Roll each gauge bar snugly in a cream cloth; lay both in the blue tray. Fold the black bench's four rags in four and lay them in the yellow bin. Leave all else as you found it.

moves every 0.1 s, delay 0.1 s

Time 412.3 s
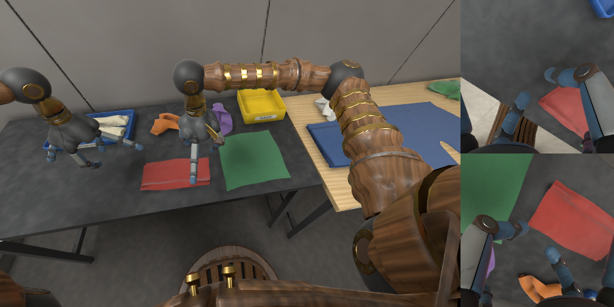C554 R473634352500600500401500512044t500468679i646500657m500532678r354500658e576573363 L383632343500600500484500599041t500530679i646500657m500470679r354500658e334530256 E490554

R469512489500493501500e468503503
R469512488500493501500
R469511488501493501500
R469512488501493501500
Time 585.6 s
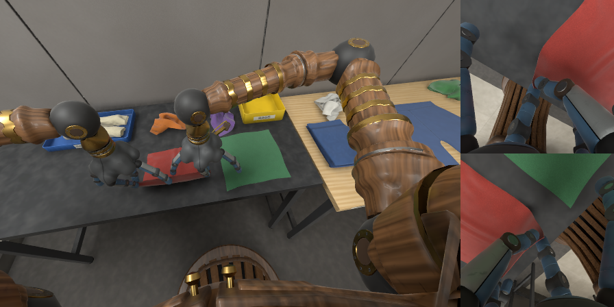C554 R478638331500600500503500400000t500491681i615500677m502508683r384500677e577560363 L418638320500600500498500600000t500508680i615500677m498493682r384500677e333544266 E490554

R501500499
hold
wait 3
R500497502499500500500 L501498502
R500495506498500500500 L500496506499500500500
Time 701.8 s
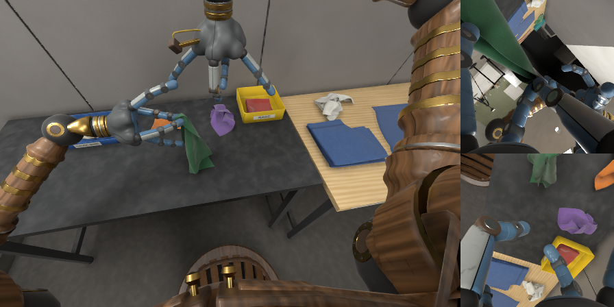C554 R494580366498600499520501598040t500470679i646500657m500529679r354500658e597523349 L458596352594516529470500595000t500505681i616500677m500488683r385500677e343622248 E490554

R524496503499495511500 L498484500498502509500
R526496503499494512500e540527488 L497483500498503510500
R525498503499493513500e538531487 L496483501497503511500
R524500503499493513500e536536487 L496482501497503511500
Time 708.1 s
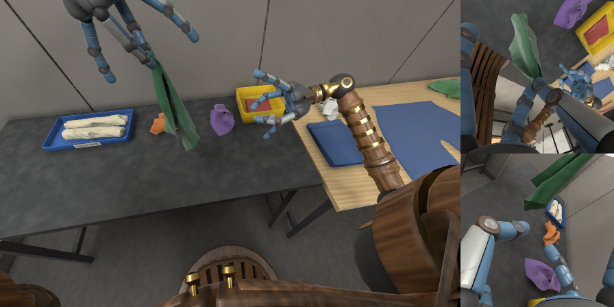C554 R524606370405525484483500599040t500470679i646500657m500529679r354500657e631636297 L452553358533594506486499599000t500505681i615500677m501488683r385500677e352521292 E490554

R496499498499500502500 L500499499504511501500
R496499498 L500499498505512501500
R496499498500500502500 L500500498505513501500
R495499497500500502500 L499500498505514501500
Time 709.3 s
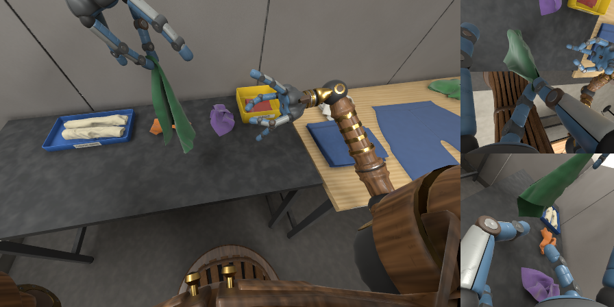C554 R518605368403517484483500599040t500470679i646500657m500529679r354500657e626642296 L453552358533594506543479588000t500505681i615500677m501488683r385500677e353530298 E490554

R496499498500500502500 L500499498505514501500
R496499498500500502500 L500499498505513501500
R495499498500500502500 L500499498505513501500
R495499497500500502500 L500499498505514501500e503512509
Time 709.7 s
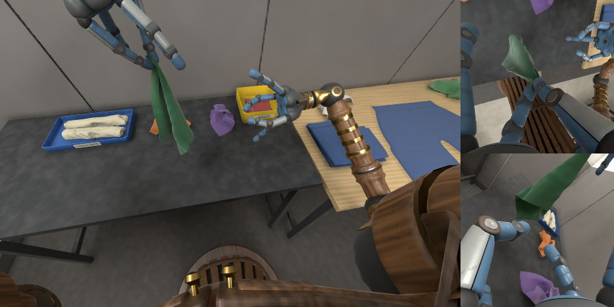C554 R517605368402514483483500599040t500470679i646500657m500529679r354500657e624644296 L453552358533594506561474575000t500505681i615500677m501488683r385500677e353534301 E490554

R496499497500500502500 L500500498505514501500
R496500498499500502500 L501500499505513501500m499526484
R495500498499500502500 L501499498505514501500
R495499498500500502500 L500499498504514501500e501500501
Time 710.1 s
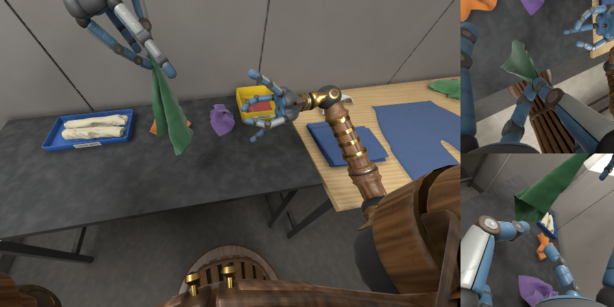C554 R515605367402511483483500599040t500470679i646500657m500529679r354500657e622646295 L453552358533594506575470558000t500505681i615500677m501488683r385500677e354538303 E490554

R496499497 L500499498504513501500e499492496
R496499497500500502500 L500499498505513501500
R495499498 L500499498505514500500
R495500498500500502500 L500500499505514500500e501506503
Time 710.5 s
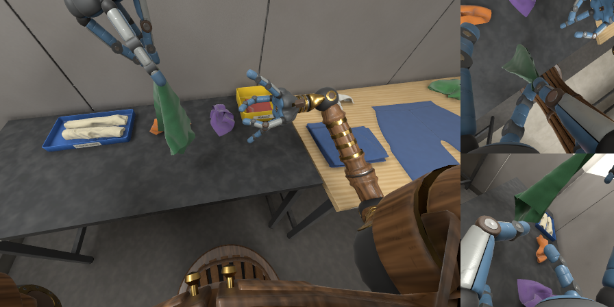C554 R513605367402508483483500599040t500470679i646500657m500529679r354500657e620648294 L453552357533594506586467539000t500504681i615500677m501489683r385500677e354537303 E490554

R495499498500500502500 L499499499505514501500e499498498
R496499498499500502500 L500499498505514501500e498493495
R496499497499500502500 L500499498505513501500
R496499497 L500499498504511501500
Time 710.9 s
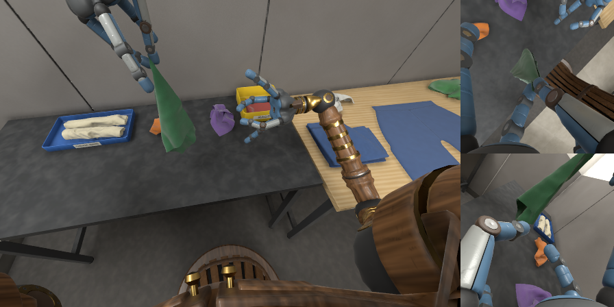C554 R511605366402505483483500599040t500470679i646500657m500529679r354500657e619649294 L453552357534594505593466516000t500504681i615500677m501489683r385500677e354536302 E490554

R497500498500500501500 L500499499503509500500
R498500499 L500499499503507500500
R499499499500500501500 L500500498502505501500
Re502498501
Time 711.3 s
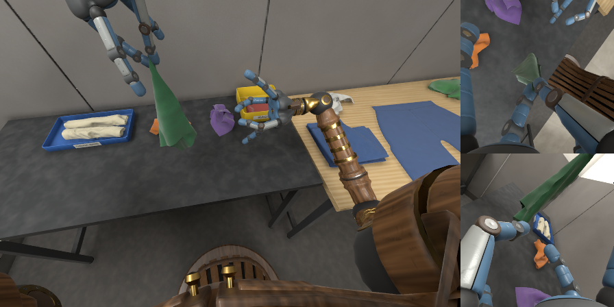C554 R509605366401503483483500599040t500470679i646500657m500529679r354500657e617650293 L453552357534594506594466500000t500504681i615500677m501489683r385500677e354538304 E490554

hold
L500499499
hold
hold
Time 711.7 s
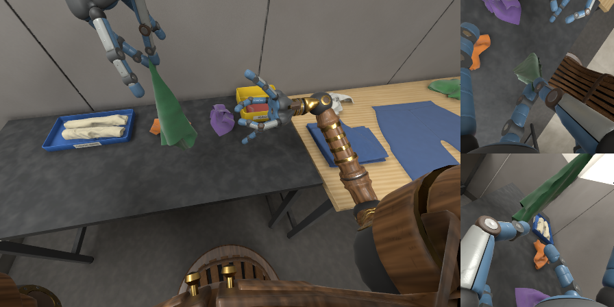C554 R509605366401503483483500599040t500470679i646500657m500529679r354500657e618650293 L453552357533594506594467498000t500504681i615500677m502489683r385500677e354538304 E490554

hold
L500498498
hold
hold
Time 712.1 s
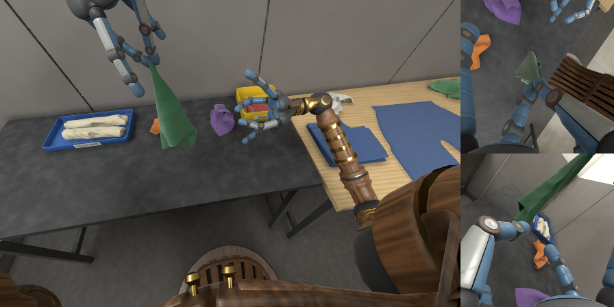C554 R509605366401503483483500599040t500470679i646500657m500529679r354500657e618650293 L453552357533594506594467498000t500504681i615500677m502489683r385500677e355538304 E490554

hold
hold
hold
hold
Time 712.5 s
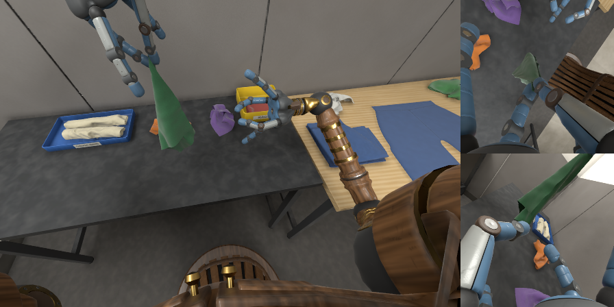C554 R509605366401503483483500599040t500470679i646500657m500529679r354500657e618650293 L453552357533594506594467498000t500504681i615500677m502489683r385500677e355538304 E490554

hold
hold
hold
hold
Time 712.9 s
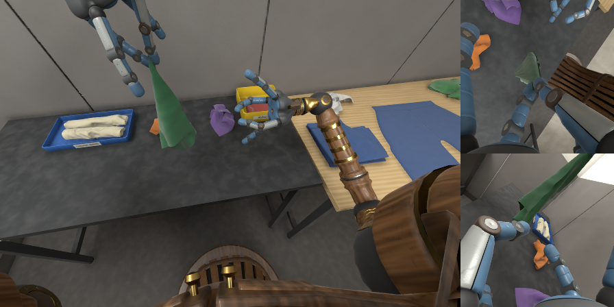C554 R509605366401503483483500599040t500470679i646500657m500529679r354500657e618650293 L453552357533594506594467499000t500504681i615500677m502489683r385500677e355538304 E490554

hold
hold
hold
hold
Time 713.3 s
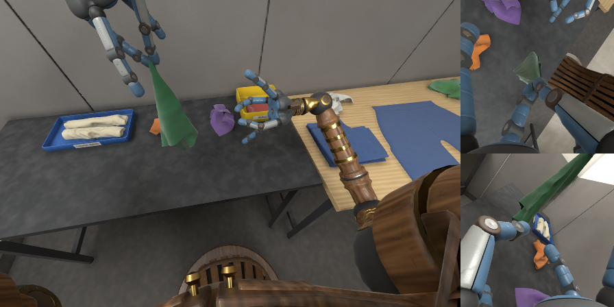C554 R509605366401503483483500599040t500470679i646500657m500529679r354500657e618650293 L453552357533594506594467499000t500504681i615500677m502489683r385500677e355538304 E490554

hold
hold
hold
hold
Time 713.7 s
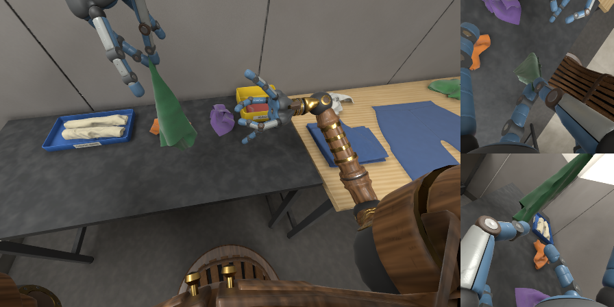C554 R509605366401503483483500599040t500470679i646500657m500529679r354500657e618650293 L453552357533594506594467499000t500504681i615500677m502489683r385500677e355538304 E490554

hold
hold
hold
hold
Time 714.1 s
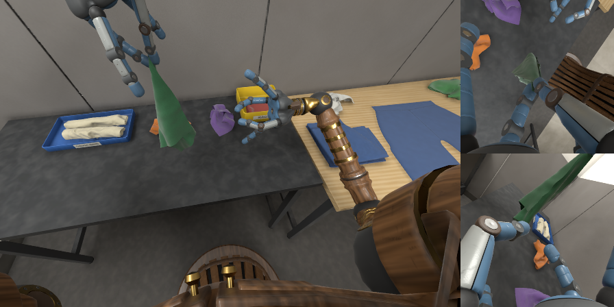C554 R509605366401503483483500599040t500470679i646500657m500529679r354500657e618650293 L453552357533594506594467499000t500504681i615500677m502489683r385500677e355538304 E490554

hold
hold
hold
hold
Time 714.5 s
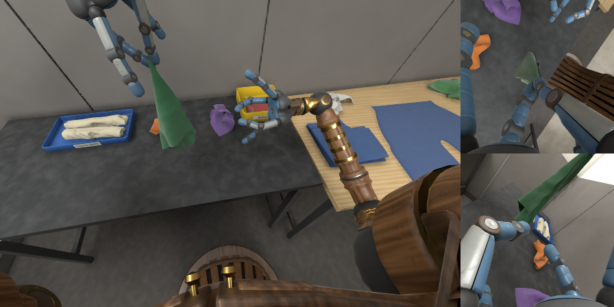C554 R509605366401503483483500599040t500470679i646500657m500529679r354500657e618650293 L453552357533594506594467499000t500504681i615500677m502489683r385500677e355538304 E490554

hold
R494500497500499500500t500502500m500499500
R488501496500498500500t500505500m500495500
R483502495500497500500t500505500
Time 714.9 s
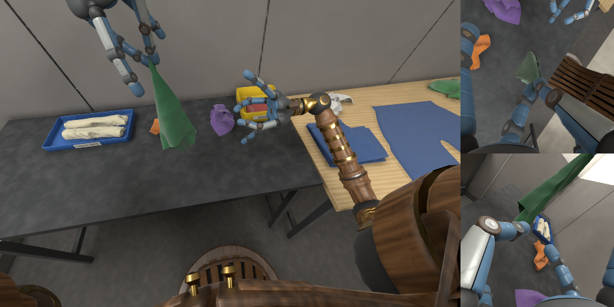C554 R507605365402503482482500598038t500471679i646500657m500529679r354500657e617650294 L453552357533594506594467498000t500504681i615500677m502489683r385500677e354538304 E490554

R480503495501497500500t500505500m500495500
R476503494501496500500t500501499m500499499
R474503493500496500500t500505498i498500502m500493497r502500502e492498514
R474504493500496500500t500502500i501500500m500498500r500501500e492497514
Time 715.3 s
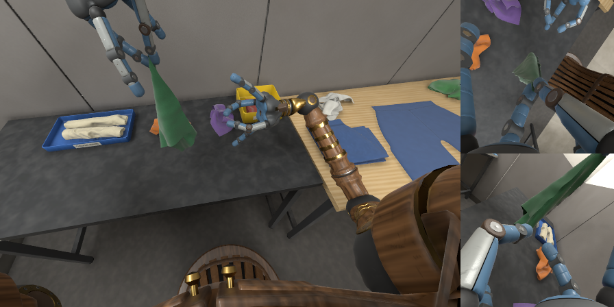C554 R498606363403503476476500597028t500476678i646500657m500524678r354500657e614650298 L453552357533594506594467499000t500504681i615500677m502489683r385500677e355538304 E490554

R474504493500496500500t500503499i499500501m500496499r501500501e490498514
R474503493500496500500t500507496i494500505m500490495r505500504
R474503492500496500500t500499501i500501500m500501501r499500499
R474503492500496500500t500501500i501500500m500499499r500499500
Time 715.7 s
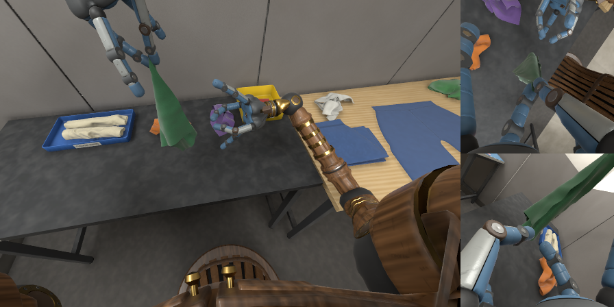C554 R486608361405503470470500595014t500483676i642500660m500516675r357500660e610650304 L453552357533594506594467499000t500504681i615500677m502489683r385500677e355538304 E490554

R475503492500497500500t500503499i495500504m500495498r505500504
R479501493t500498501i501500499m500503502r498500499e492499509 L500499498
R483500493i504500497e495499506
R488500494i509500492
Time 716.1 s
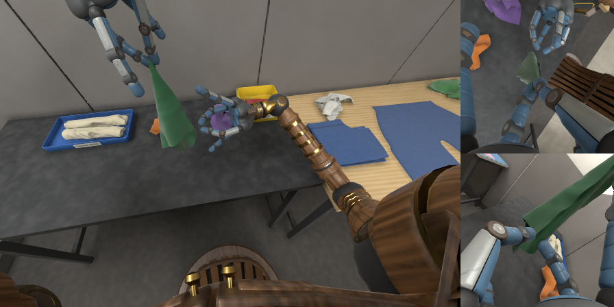C554 R475610357406503466466500594019t500480678i642500662m500519677r356500659e605649309 L453552357533594506594467499000t500504681i615500677m502489683r385500677e355538304 E490554

R492500495i504500496
R496499497i501500499
hold
hold
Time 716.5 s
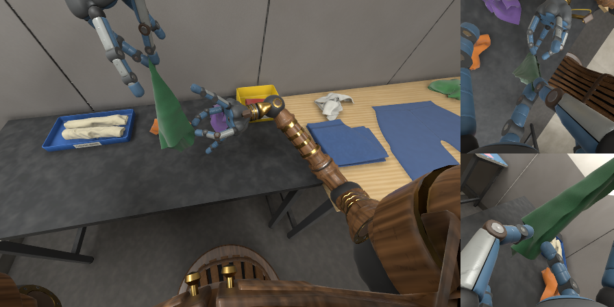C554 R473610356406503466466500594023t500478679i646500658m500521678r354500658e604650310 L453552357533594506594467499000t500504681i615500677m502489683r385500677e355538304 E490554

hold
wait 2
R501500499
hold
hold
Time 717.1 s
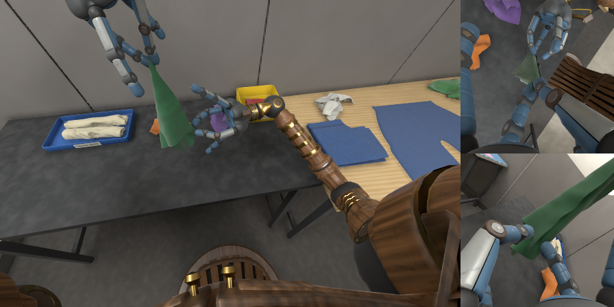C554 R473610356406503467467500594023t500478679i646500658m500521678r354500658e604650309 L453552357533594506594467499000t500504681i615500677m502489683r385500677e355538304 E490554

hold
hold
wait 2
R499499498
R497499498
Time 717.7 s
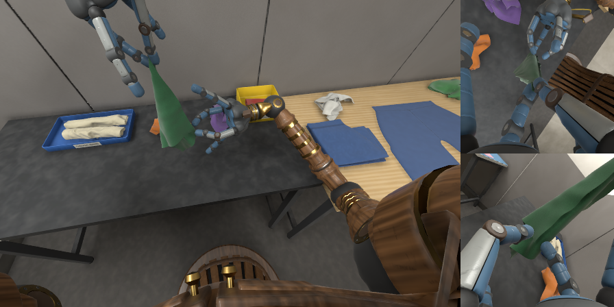C554 R473610356406503467467500594023t500478679i646500658m500521678r354500658e604650309 L453552357533594506594467499000t500504681i615500677m502489683r385500677e355538304 E490554

R495500497
R494500497
R493499496
R493499496
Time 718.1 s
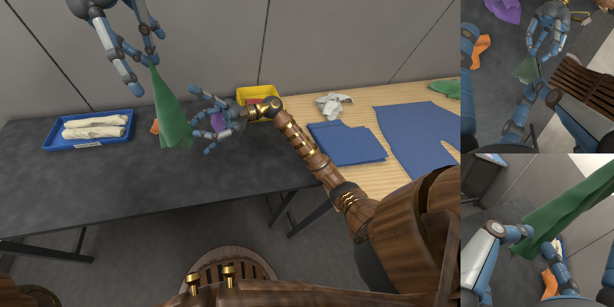C554 R471610356406503467467500594023t500478679i646500658m500521678r354500658e603650310 L453552357533594506594467499000t500504681i615500677m502489683r385500677e355538304 E490554

R494500496
R495500496
R496499497
R497499498
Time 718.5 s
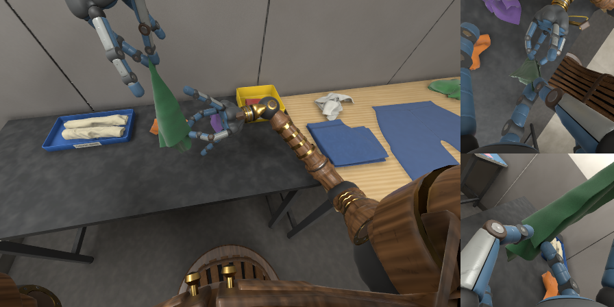C554 R468610354406503466466500594023t500478679i646500658m500521678r354500658e601651310 L453552357533594506594467499000t500504681i615500677m502489683r385500677e355538304 E490554

hold
hold
hold
hold
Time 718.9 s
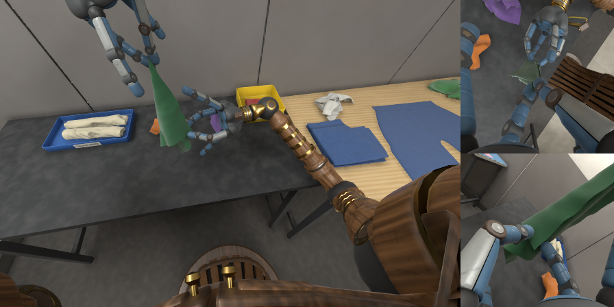C554 R467610354406503467467500594023t500478679i646500658m500521678r354500658e601651311 L453552357533594506594467498000t500504681i615500677m502489683r385500677e355538304 E490554

hold
Rt500504500m500496500
hold
Rt500504500m500495500
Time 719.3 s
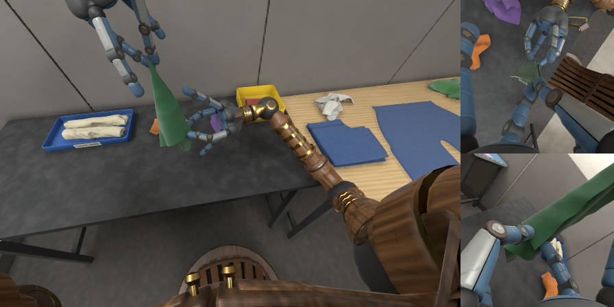C554 R467610354406503467467500594020t500480679i646500658m500520679r354500658e601651311 L453552357533594506594467498000t500504681i615500677m502489683r385500677e355538304 E490554

Rt500504500m500495500
Rt500504500m500495500
Rt500504500m500495500
Rt500505500m500495500
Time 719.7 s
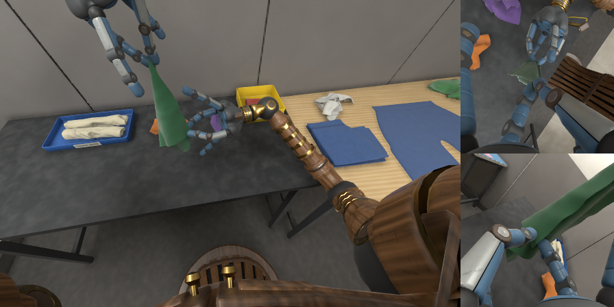C554 R467610354406503467467500594009t500486679i646500658m500514679r354500658e601651311 L453552357533594506594467499000t500504681i615500677m502489683r385500677e355538304 E490554

Rt500505500m500495500
Rt500505500m500494500
Rt500505500m500493501
Rt500506500m500492501
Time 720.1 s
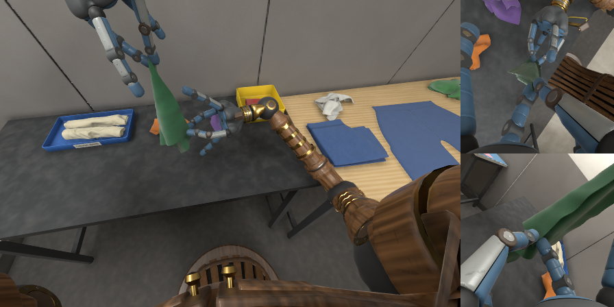C554 R467610354406503467467500594000t500490680i646500658m500510680r354500658e601651311 L453552357533594506594467499000t500504681i615500677m502489683r385500677e355538304 E490554

Rt500508500m500492499
Rt500508497m500490496
Rt500512492i495500504m500481491r505500504
Rt500517489i493500506m500473486r508500506
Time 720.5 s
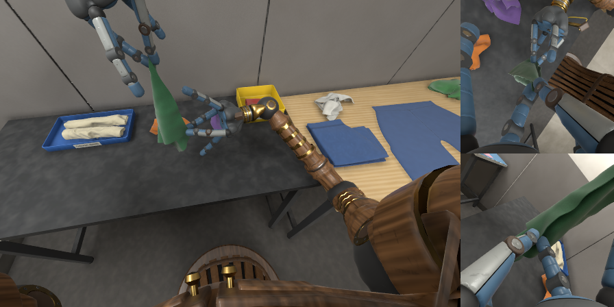C554 R467610354406503467467500594000t500491683i646500658m500509683r355500658e601651311 L453552357533594506594467498000t500504681i615500677m502489683r385500677e355538304 E490554

Rt500519489i492500506m500473485r508500506
Ri492500506r508500506
Rt500520488i492500506r508500506
Ri492500505r508500505
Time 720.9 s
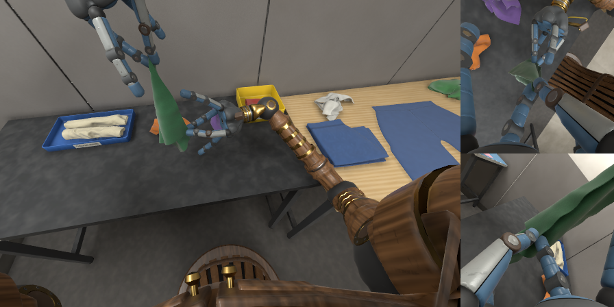C554 R467610354406503467467500594000t500489682i636500665m500507683r364500665e601651311 L453552357533594506594467498000t500504681i615500677m502489683r385500677e355538304 E490554

Ri492500505r508500505
Ri492500505r508500505
Ri492500505r508500505
Ri491500505r508500504
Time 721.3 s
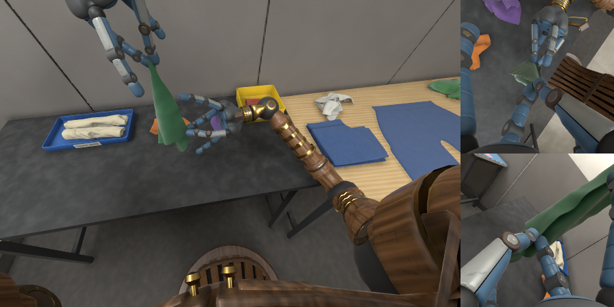C554 R467610354406503467467500594000t500489682i626500672m500507682r374500672e601651311 L453552357533594506594467499000t500504681i615500677m502489683r385500677e355538304 E490554

Ri492500504r509500504
Ri494500503
Ri496500502r504500502
hold
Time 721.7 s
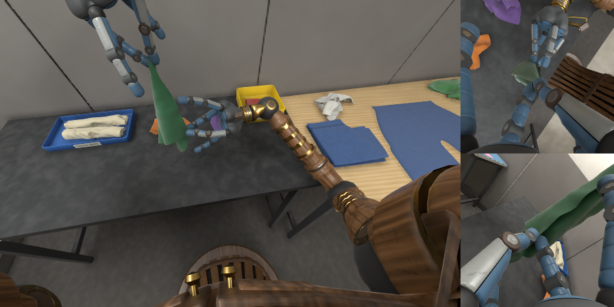C554 R467610354406503467467500594000t500489682i617500677m500507682r384500677e601651311 L453552357533594506594467499000t500504681i615500677m502489683r385500677e355538304 E490554

hold
hold
hold
hold
hold
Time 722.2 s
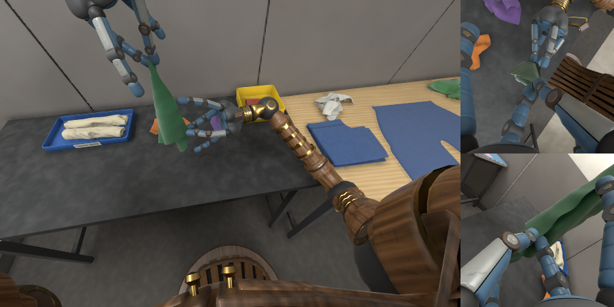C554 R467610354406503467467500594000t500489682i616500677m500507682r385500677e601651311 L453552357533594506594467498000t500504681i615500677m502489683r385500677e355538304 E490554

hold
hold
hold
hold
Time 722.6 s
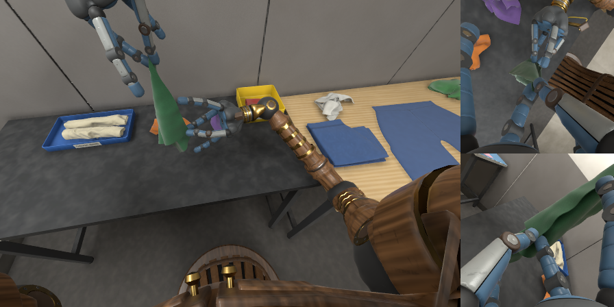C554 R467610354406503467467500594000t500489682i616500677m500507682r385500677e601651311 L453552357533594506594467499000t500504681i615500677m502489683r385500677e355538304 E490554

hold
hold
hold
hold
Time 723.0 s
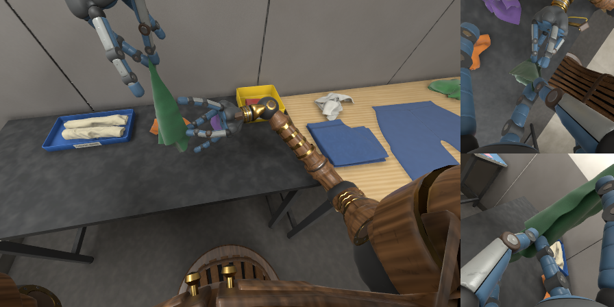C554 R467610354406503467467500594000t500489682i616500677m500507682r385500677e601651311 L453552357533594506594467499000t500504681i615500677m502489683r385500677e355538304 E490554

hold
hold
hold
hold
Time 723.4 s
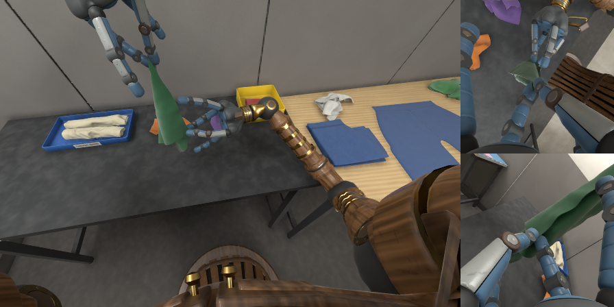C554 R467610354406503467467500594000t500489682i616500677m500507682r385500677e601651311 L453552357533594506594467499000t500504681i615500677m502489683r385500677e355538304 E490554

hold
R505497500501501497500 L501500499499497499500
R511495502502502494500 L501501499498494499500
R517493504503502491500e523477513 L501502499497490500500
